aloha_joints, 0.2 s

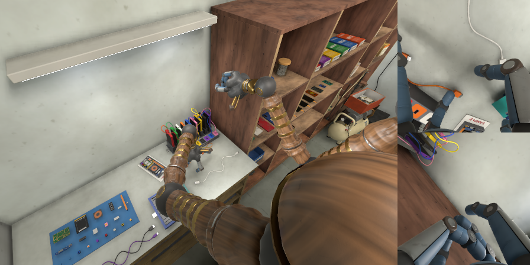R joints 20 10 -26 130 -4 -75 8, 752 -208 469, 91 0 -42, 42 -1 91, 0, tips 0 33 116, 18 0 179, 1 -8 151, -18 0 179. L joints 19 44 -79 64 46 -85 51, 675 54 34, -9 5 -99, -99 -11 8, 66, tips 0 43 175, 146 0 158, 0 -43 176, -146 0 158. Torso joints 642. Base. Camera 138 368 1020, 55 -38 -74, -59 -81 -3
[0.330, 0.771, -1.376, 1.126, 0.795, -1.477, 0.897, 0.34, 0.000, 0.043, 0.175, 0.146, 0.000, 0.158, 0.000, -0.043, 0.176, -0.146, 0.000, 0.158, 0.342, 0.176, -0.458, 2.275, -0.069, -1.306, 0.141, 0.00, 0.000, 0.033, 0.116, 0.018, 0.000, 0.179, 0.001, -0.008, 0.151, -0.018, 0.000, 0.179, 0.642, 0.000, 0.000, 0.000]

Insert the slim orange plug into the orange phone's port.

[0.323, 0.776, -1.393, 1.100, 0.809, -1.448, 0.896, 0.34, 0.000, 0.043, 0.175, 0.146, 0.000, 0.157, 0.000, -0.043, 0.176, -0.146, 0.000, 0.158, 0.343, 0.176, -0.457, 2.274, -0.068, -1.305, 0.140, 0.00, 0.000, 0.035, 0.122, 0.018, 0.000, 0.179, 0.000, -0.021, 0.139, -0.018, 0.000, 0.179, 0.642, 0.000, 0.000, 0.000]
